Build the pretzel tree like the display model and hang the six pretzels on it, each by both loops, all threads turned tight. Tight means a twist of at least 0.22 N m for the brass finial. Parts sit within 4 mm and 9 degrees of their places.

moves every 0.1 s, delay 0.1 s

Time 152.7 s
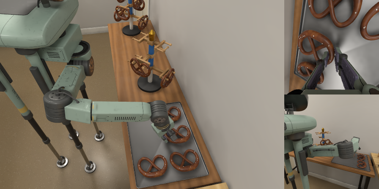C549 R526709367522597514418526448018e423639358

R501472515512496506500
R501470523518494509500
R503465532524492512500
R504462539528490514500
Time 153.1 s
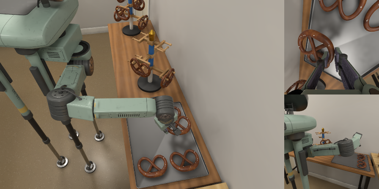C549 R526695375510593535419528449018e432639359

R505461545529490515500
R505462547529490515500
R504462549529490515500
R504463550529490515500
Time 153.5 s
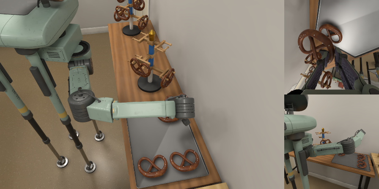C549 R528680391488574566420532449018e446644361

R503464551530490515500
R501465551530491515500
R498467550530491515500
R496470547529491514500
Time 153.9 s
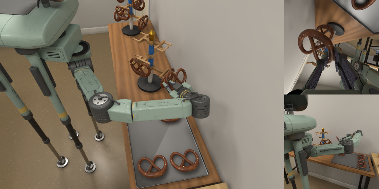C549 R529663415463531588420537453018e463656366

R494474543527492513500
R493479536524494512500
R494485526518496509500
R495491516511497506500
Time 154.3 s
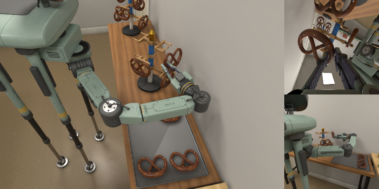C549 R527654430452495588418539458018e467665368

R498496507
R499499502501500501500
hold
hold
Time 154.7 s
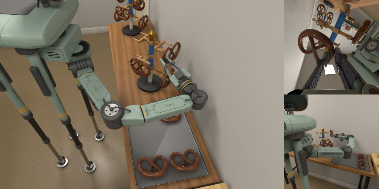C549 R526651434450484585417539459018e467669368

hold
hold
hold
R494499505501497499500
R488499510502494498500e504500502
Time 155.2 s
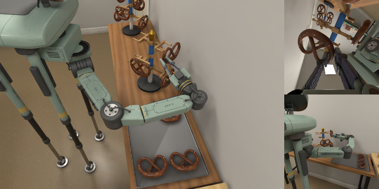C549 R526651434450484585417539459018e467669368

R486500512502492497500e504501503
R486501511502493498500e503502502
R488503509501495499500
R491506506500497500500
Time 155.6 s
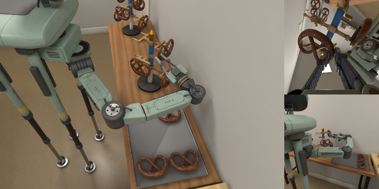C549 R520652439441483579423542452018e469670369

R496507503
R499506501
R500504500
hold
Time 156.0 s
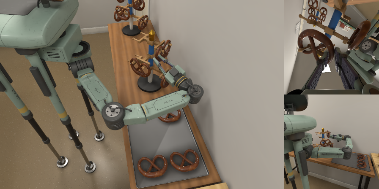C549 R518654440440483578424542451018e468671369

hold
hold
R500500500500500500513
hold
hold
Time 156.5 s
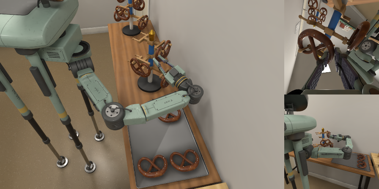C549 R518654440440483578424542451023e468672369

hold
hold
hold
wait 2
R506502492500502500500
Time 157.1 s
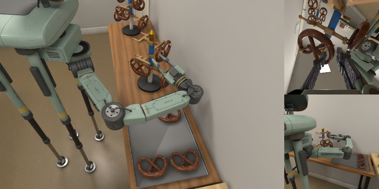C549 R518654440440483578424542451031e468672369

R511503484500504500500
R511501480502504498500
R506497481505504496500
R498490479510503492500
